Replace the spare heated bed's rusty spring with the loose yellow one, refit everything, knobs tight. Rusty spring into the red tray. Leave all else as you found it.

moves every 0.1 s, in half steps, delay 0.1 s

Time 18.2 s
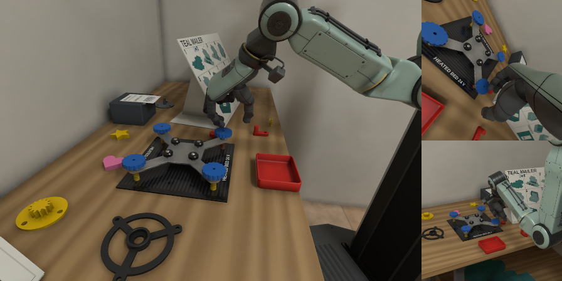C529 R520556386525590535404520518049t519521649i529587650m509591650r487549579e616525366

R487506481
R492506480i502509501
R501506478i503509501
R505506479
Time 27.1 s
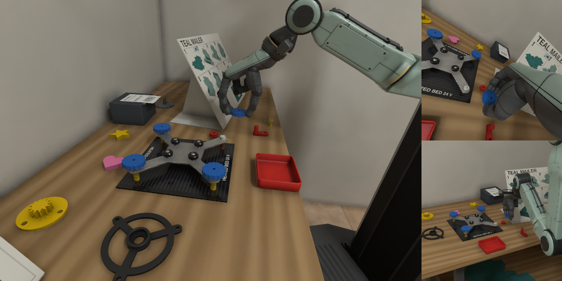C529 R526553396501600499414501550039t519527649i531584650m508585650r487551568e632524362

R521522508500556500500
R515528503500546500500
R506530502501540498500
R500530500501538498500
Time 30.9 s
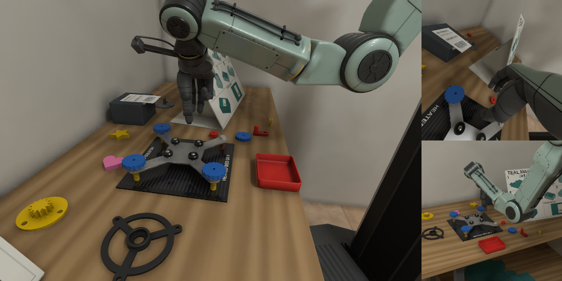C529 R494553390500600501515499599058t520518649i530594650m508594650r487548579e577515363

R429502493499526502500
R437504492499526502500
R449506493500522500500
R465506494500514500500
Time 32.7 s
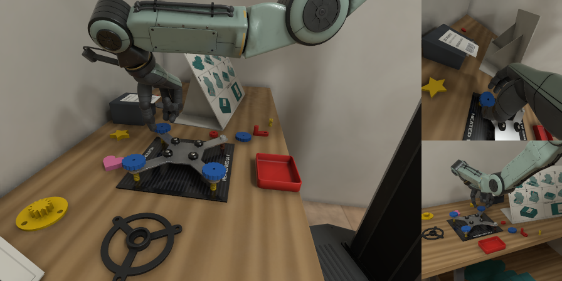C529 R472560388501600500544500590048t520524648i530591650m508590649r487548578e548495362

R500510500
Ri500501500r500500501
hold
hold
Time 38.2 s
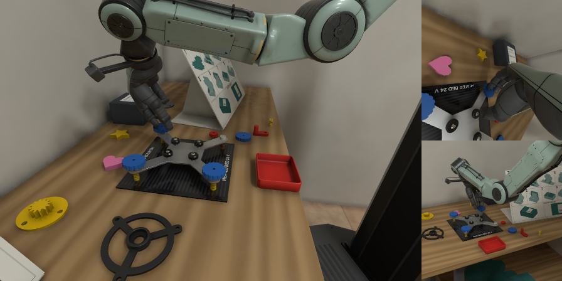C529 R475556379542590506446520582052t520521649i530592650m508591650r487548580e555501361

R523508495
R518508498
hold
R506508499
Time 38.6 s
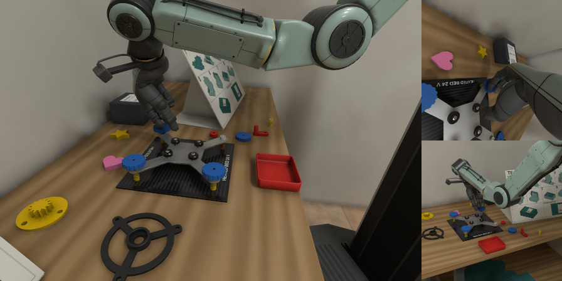C529 R478556378542591506445520581051t520521649i531591650m508591650r487548580e559504360

hold
hold
R511508505
R519508511
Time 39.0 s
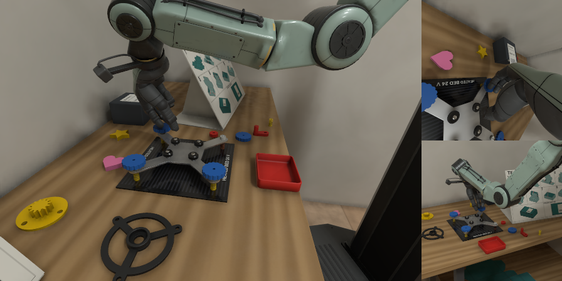C529 R478556378542591506445520581051t520521649i531591650m508591650r487548580e559504360

R518508516
R515506520i500504501
R508506523
R500506524i500506501
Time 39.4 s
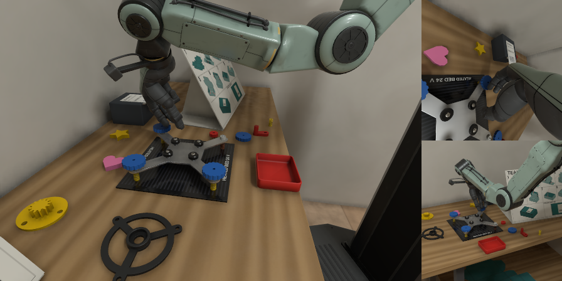C529 R482556382542590506445520581050t520521649i531588650m508591650r487548580e562506362

R492506521
R487506518i501509501
R482504514i502510501
R479504509
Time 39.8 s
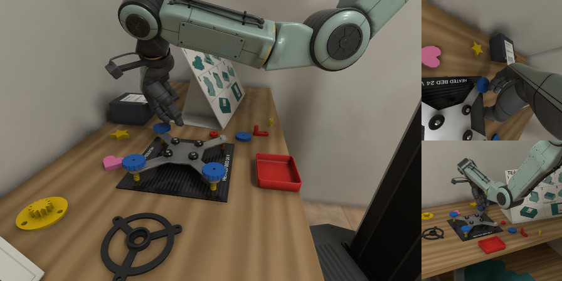C529 R480556386543590506446521582049t520521649i530588650m508591650r487548580e561506363

R477506501i502510500
R479506495i502509500
R481506489i502509500
R484506484
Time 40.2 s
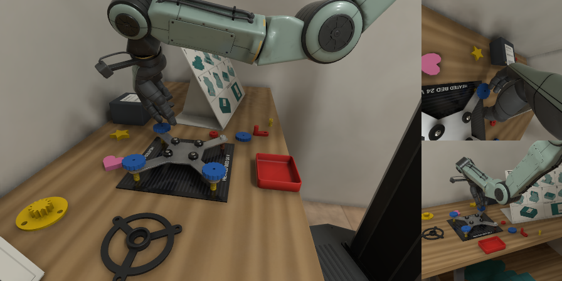C529 R475556386543590506446521582051t520521649i530590649m508591650r487548580e556502364

R488506482i502509501
R494506481i503508501
R501506478i503508501
R506506477
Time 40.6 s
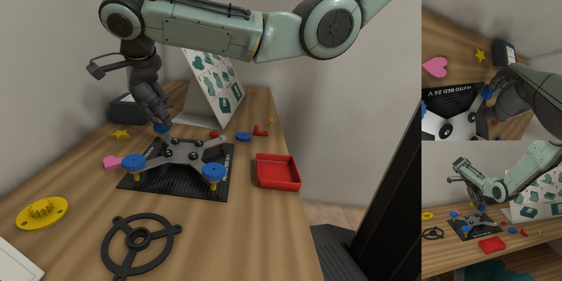C529 R474556382543590506446520582052t520521649i530593650m508591650r487548580e554501362

R511508481
R516508484i503503501
R521510491i503500501
R525510496i501497500
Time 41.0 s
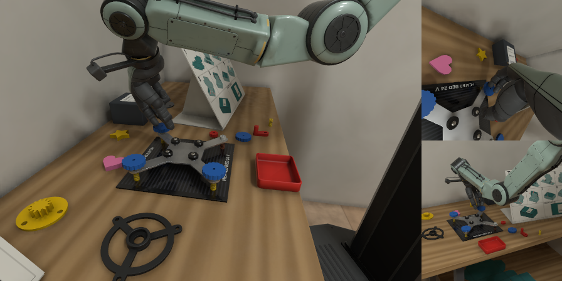C529 R476555379542591507446519582055t520521649i532599650m508591650r487548580e557502360

R527512504i500495500
R526512511i498495500
R522510518i498498500
R515508520
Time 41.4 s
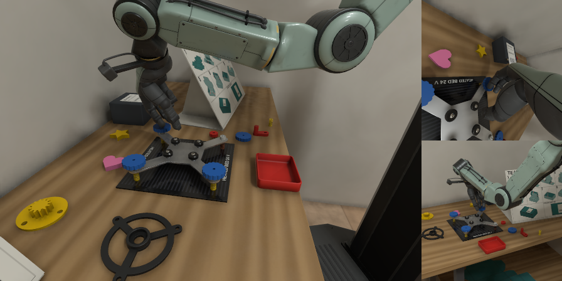C529 R480556380542591506445519581051t520521649i532590650m508591650r487548580e561506361

R508508523
R501506523i499504501
R495506521i500506501
R489504519i500507501
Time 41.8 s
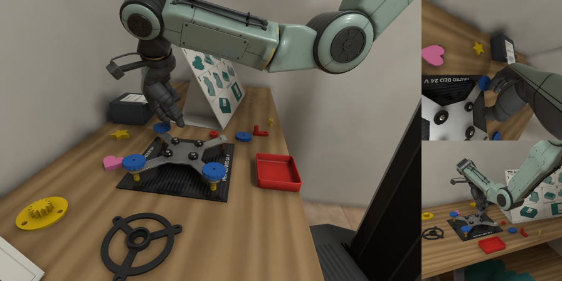C529 R481556384543590506445520581049t520521649i530587650m508591650r487548580e562506363

R482504514i501508501
R479504509i501509501
R477506501
R479506495i502509501
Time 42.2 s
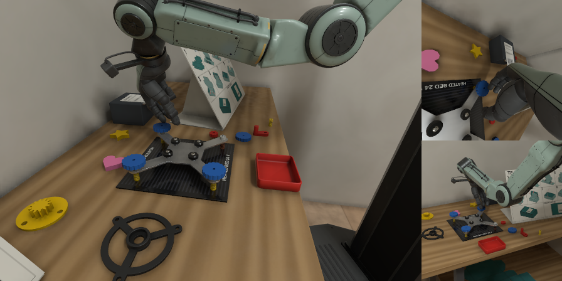C529 R477556387543590506446521582050t520521649i530588650m508591650r487548580e559504364

R483506490i502509501
R484506484i502509501
R488506482i503509501
R493506478i503509501
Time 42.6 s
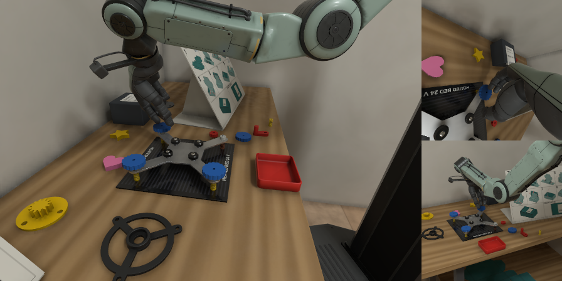C529 R474556384543590506446520582050t520521649i530590650m508591650r487548580e555501363

R499506477i503509501
R505508479i503509500
R511508481
R516508484i503505500
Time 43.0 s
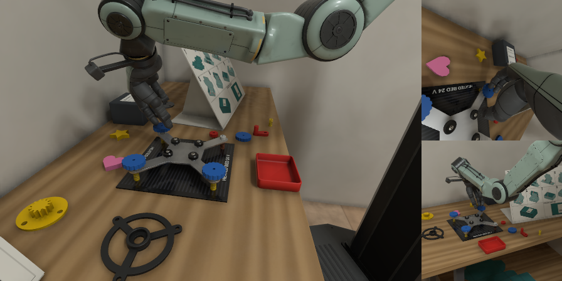C529 R475556380543590506446520582053t520521649i530596650m508591650r487548580e555501361

R521510491i503501500
R525510496i502497500
R527512504498500496500i501495500
R526512511i499494500
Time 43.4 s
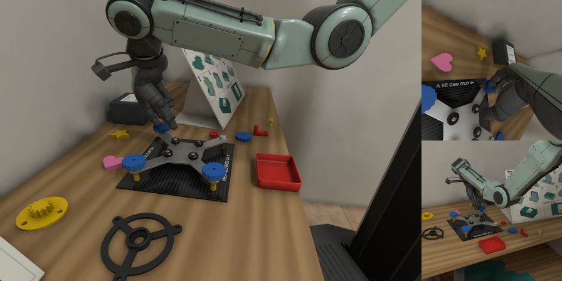C529 R478555378541591507445519581054t520521649i534597650m508591650r487548580e559504360

R522510518i499497501
R515508520i499500501
R507508522i499502501
R501506523i499503501
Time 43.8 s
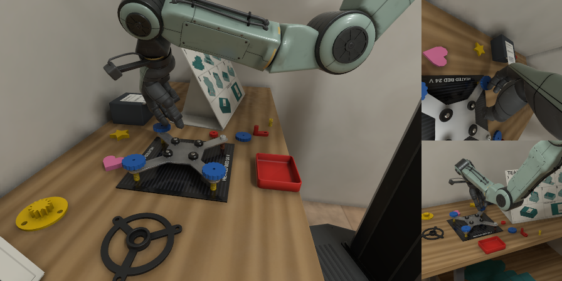C529 R481556382542591506445520581050t520521649i532588650m508591650r487548580e562506362

R495506521i499505501
R489506519i499507501
R482504514i500508501
R479504509i501510501
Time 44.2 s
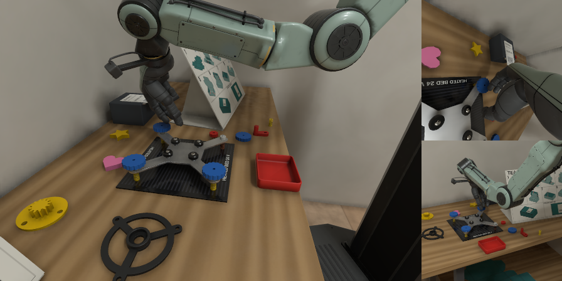C529 R480556386543590506446520582049t520521649i529586650m508591650r487548580e561506363

R479504502
R479504495i502510501
R481506489i502509500
R484506484i502509500
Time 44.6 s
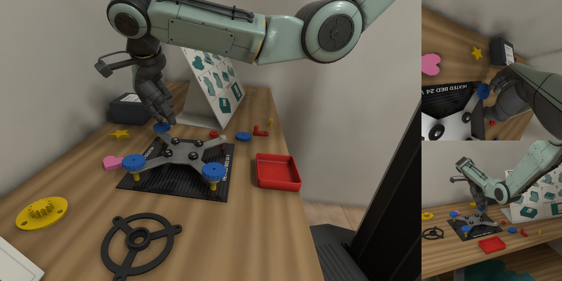C529 R476556386543590506446520582050t520521649i529589650m508591650r487548580e556502363

R491506481
R495506479i503508501
R501506478
R506506477i503505501
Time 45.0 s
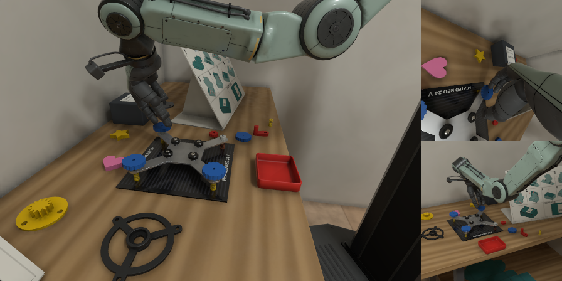C529 R474555382543590506446520582052t520521649i530594650m508591650r487548580e554501362

R513508482
R519510487i502502500
R523510492i501500500
R526510499i500499500
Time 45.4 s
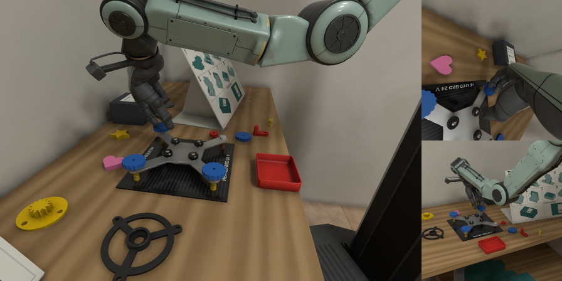C529 R476555378542591507446519582054t520521649i532596650m508591650r487548580e557502360

R527510507i500498500
R525508510i499499500
R516498509i499501501
R505488506500504497500i499501501
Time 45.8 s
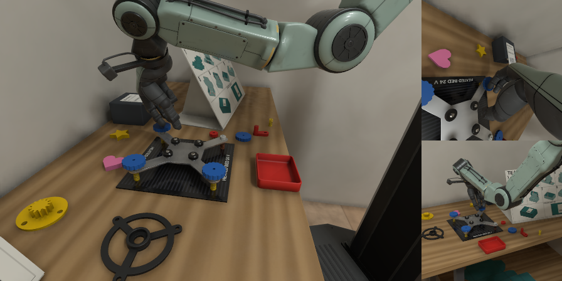C529 R480555379542591506445519581051t520521649i532591650m508591650r487548580e561506361

R496488509504526508500
R490496515509550519500i499498500
R487502518510562524500
R483502520512566528500i500499499
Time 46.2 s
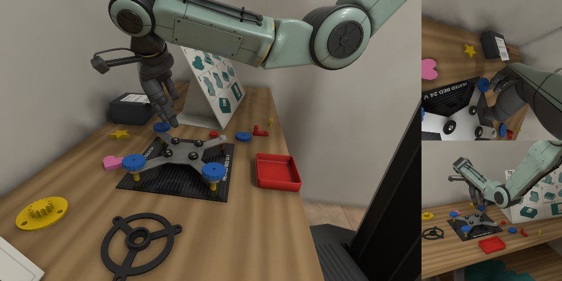C529 R479554382534594500467512594052t520521649i531592651m508591650r487548580e559504361

R483504520513568526500
R486504517513568526500
R486504517513566526500
R487504515511562525500
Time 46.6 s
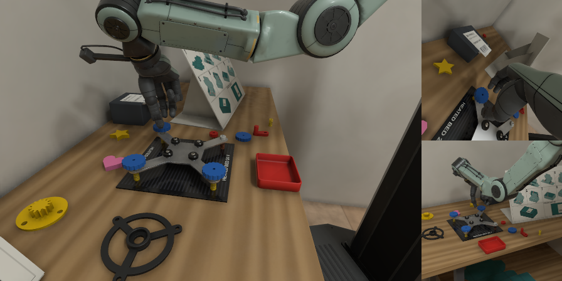C529 R475555386513599497516501599051t520521649i531591650m508591650r487548580e553500362

R489502512509550521500
R494500505505526511500
R499500502500508503500
hold
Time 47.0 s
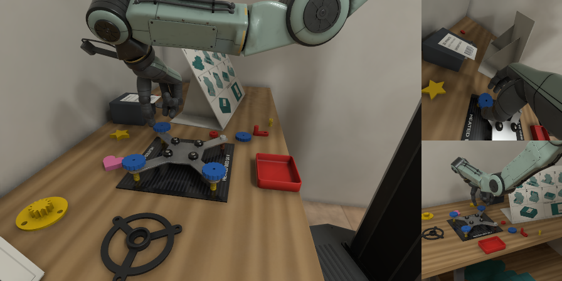C529 R472556388500600500544500590051t520521649i531591650m508591650r487548580e548495362

hold
R500500500
hold
R500502500
R500506500
R500512500
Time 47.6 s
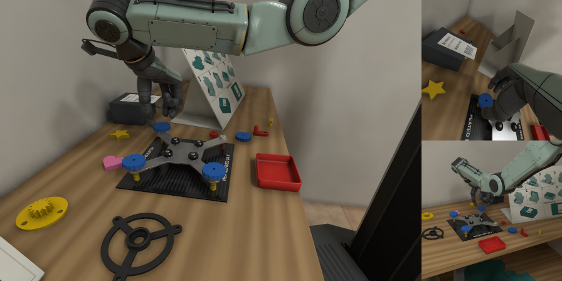C529 R472556388500600500545500590051t520521649i531591650m508591650r487548580e548495362

R500518500
R500522500
R500520500
R500516500
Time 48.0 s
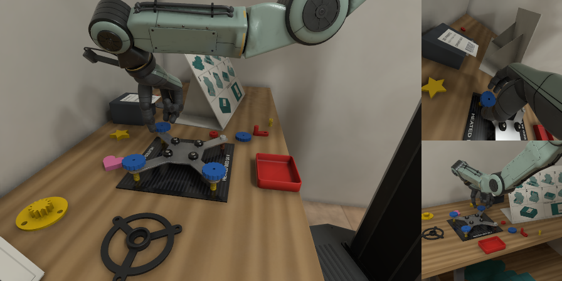C529 R472560388500600500545500590051t520521649i531591650m508591650r487548580e548495362

hold
hold
hold
Rt500502500m500499500
R500500500500498500500t500505500i500496500m500495500
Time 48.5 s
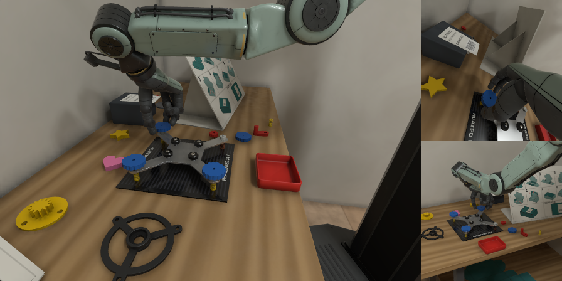C529 R472562388500600500545500590051t520521649i531591650m508591650r487548580e548495362

R500500500500494500500t500505500
R500500500500488500500t500505500i500496500m500495500
R500500500500466500500t499500499i500496500m500497500
R500500500500446500500t500505499i500499500m500498499
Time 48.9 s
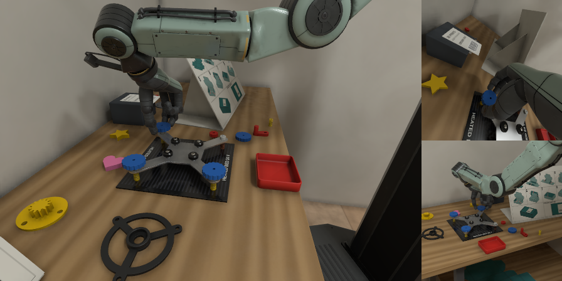C529 R472562388500600500540500592044t520525649i531588650m508587650r487548580e549496362

R503500500502436501500t500512497i499497499m500495498r500500497
R501500498502428501500t501520496i499494499m500492498r500500496
R500500500500422500500t500520496i499493499m500492498
R502500501500420500500i499493499m500491497r500500497
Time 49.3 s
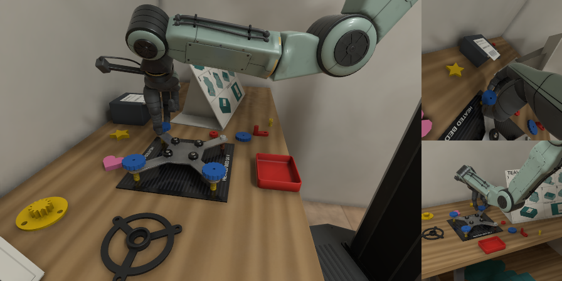C529 R472562388501600500487500599040t521527648i531585649m508586650r487549577e564508362

R500500503499424502500m499490497r500500497
R500500503499426502500r500500497
R500500503500430503500r500501497
R500500503500434503500r500501497
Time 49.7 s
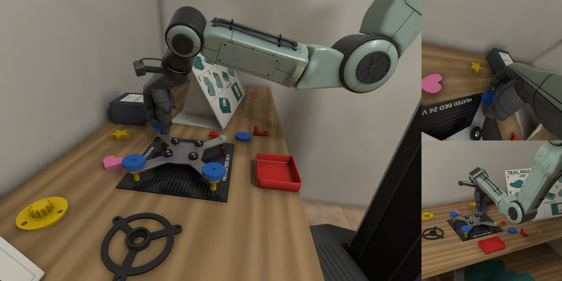C529 R472562387501600500434500576039t521527649i530585649m507585649r487549573e579516366

R500500503499436502500
R500500503499436502500t499519496r500501497
R499500504499438502500
R499500504500440500500
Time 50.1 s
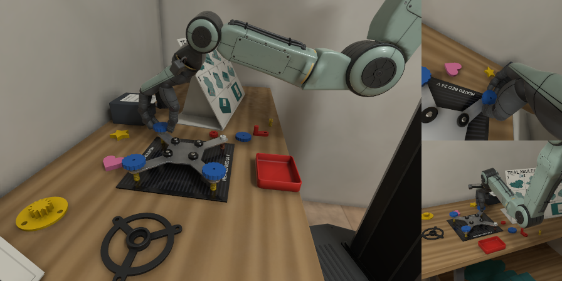C529 R472562387500600501409500541039t521527649i530585650m507585649r487550570e586519370

R498498503500442500500t498519496r500501498
R498496503497454500500
R498494503497468500500
R498494503499484502500
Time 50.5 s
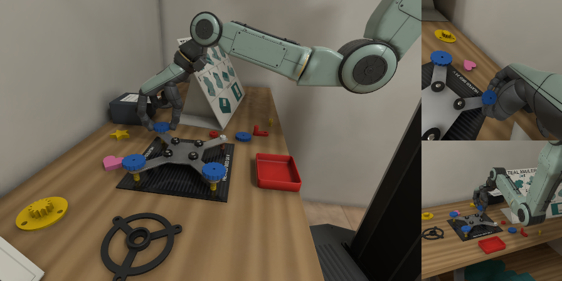C529 R473562387500600500400500498039t521527649i530585650m507585650r487551567e585518373

Rt497517496m501492498r500501500
R498494503500500500500
Rt497516497i500494499
Rt498515497i500495499
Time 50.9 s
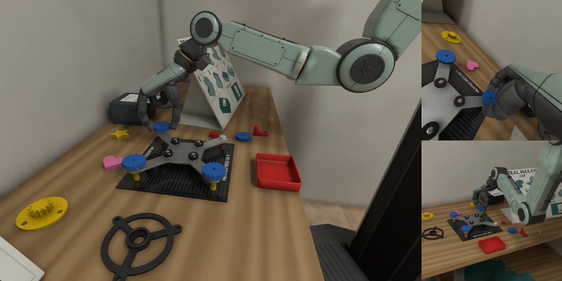C529 R473561387500600501400500494039t520527649i531585650m508586650r487552567e585518374

Rt498511498i500496499m500494498
R498496503t500504499i499499499m500498499
R498498503t500500499i499500500m500501500
R498500503500506500500t500499500i499501500
R498500503500514500500i500501500m500501500
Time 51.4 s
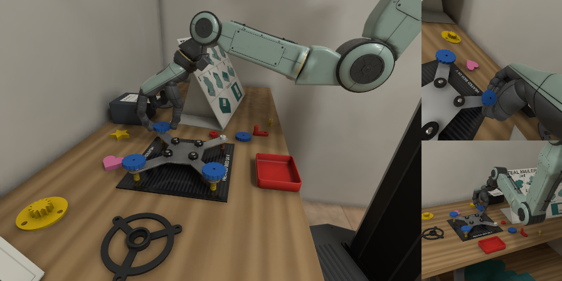C529 R472562388500600501400500494042t520525649i531586649m509587650r487552567e585518374

R499500502499532502500t499500500i500501500m500501500
R498500499499550502500t499498500i500503500m500503500
R500500497500560500500t500497500i500503500m500504500
R500500497501562498500m500503500
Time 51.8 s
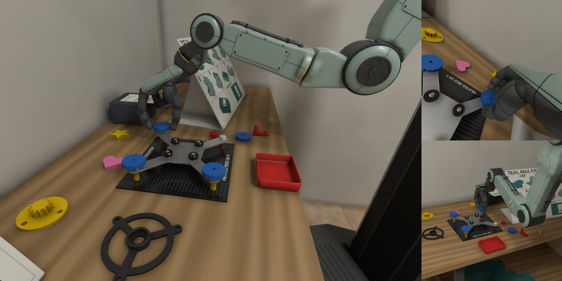C529 R472562388500600500401500517045t519523649i531587649m509588650r487552567e586519372

R498500499501564498500
R498500499500564500500r500498505
R500500500500564500500r500499506
R500500500501566498500r500499506
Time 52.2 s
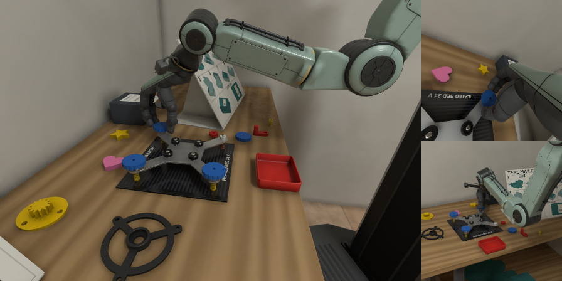C529 R472562388500600499424500565050t520521649i531590649m509591650r487551570e584518368

R501502498501570498500i500501501r500499506
R498500499503564500500t499501500r500499505
R498498499501538498500r500498505
Rm499499500
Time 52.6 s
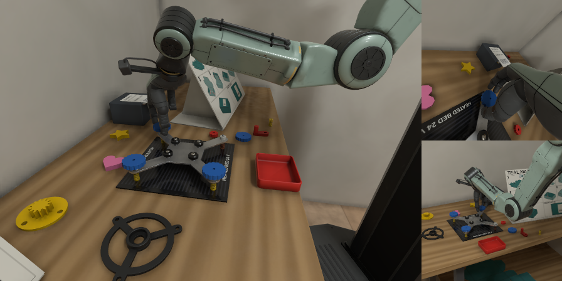C529 R472562388500600500460500592051t520521649i531591650m509591650r487550576e574514364

R502500501500502500500
Rr500500501
hold
Rt500502500i500496500m500498500
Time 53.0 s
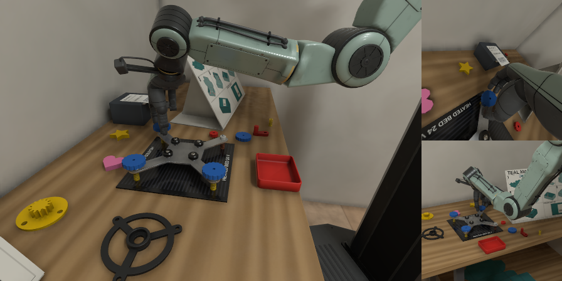C529 R472561388500600500465500594050t519522649i531591650m508590650r487548580e573513364

Rt500505500i500493500m500495500
R500502500500498500500t500505500m500495500
R500502500500494500500t500501500i500498500m500499500
R500500500500484500500t501506499i500498499m500499499r500500499
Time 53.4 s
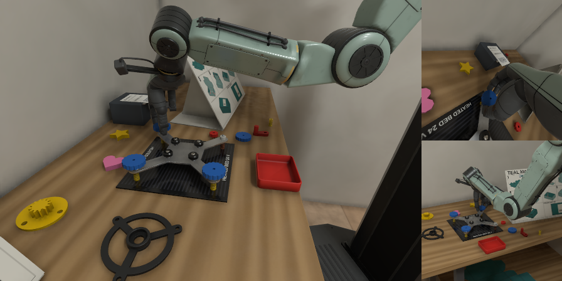C529 R472562388500600500464500593042t519524649i531585651m508586650r487549580e573513364

R500500500498460499500t501514497i499494498m500496498r500500496
R500502500498438499500t501520496i499491498m500492498
R502500501500430500500t501518496m500493498r500500496
R502500501502432501500t501519496i499490498m500491498r500500497
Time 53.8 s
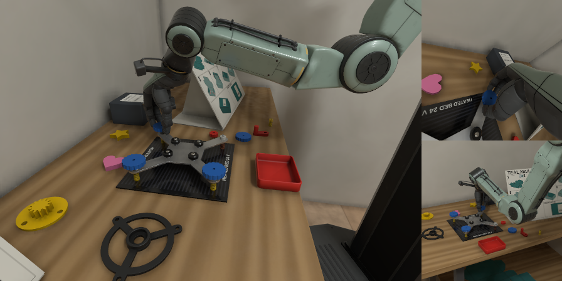C529 R472562388501600500434501575040t520526649i531584650m508586649r487549576e579516366

R500500503499436502500r500500497
R500500503499438502500r500500497
R500500500499438502500t500518496m500492498r500501497
R500500500500438500500
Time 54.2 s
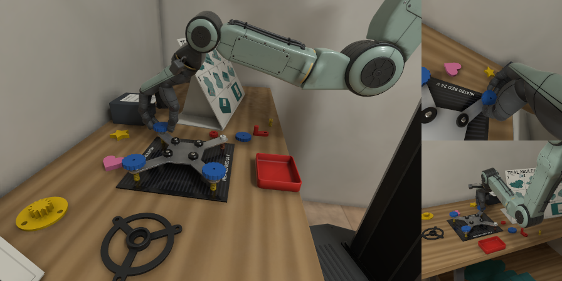C529 R472562388500600501407500536039t520526649i531584650m508585649r487549572e586519370

R499500502500442500500t500516497i499492498m500493498r500501497
R499496502499454502500m500494498r500501497
R499494502497468500500t500515497i499493499
R499496502498484499500r500501498
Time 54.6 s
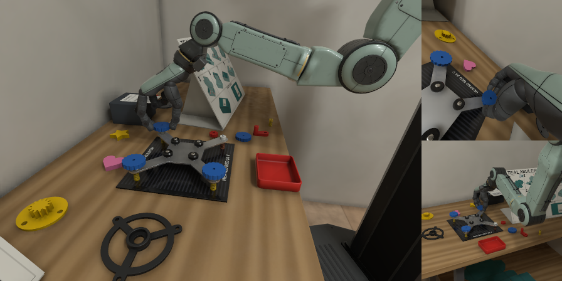C529 R472561388500600501400500501039t519526649i531584650m508585650r487550569e585518373

Rt501514497r500502499
Rt501513498i499494499
Rt502512498m500495499
R500498500t502514497i499493498m500494498
R500490500t502518496i499491498m500492498
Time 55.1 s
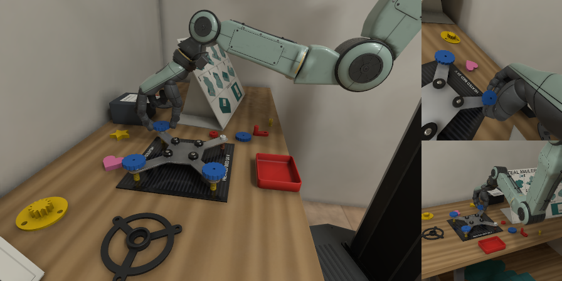C529 R472561388500600500400500494040t519526649i531584650m508586650r487552567e584518375

R498482499500502500500t502519496m500491497
R490476497500504500500t502520496i499489498m500490497
R476474493500504500500
R454474485500506500500
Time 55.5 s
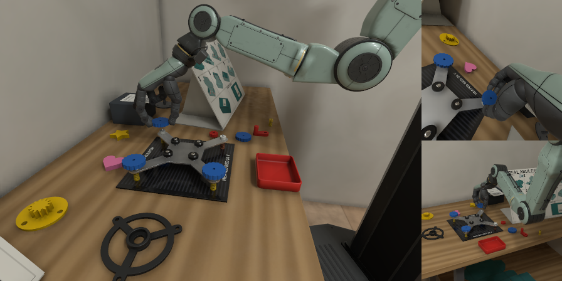C529 R471558388500600500400500495039t519527649i531584650m508586650r487552567e583517375

R435478478500508500500
R418488474500510500500
R410498471500510500500
R416508473502508501500
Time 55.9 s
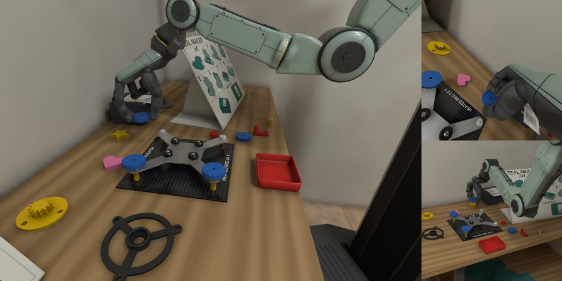C529 R458553383501600500400501501039t519526649i531583650m508585650r487552567e571512374

R431520476500508503500
R453534484500510503500
R470544491500510503500
R486550495500508503500
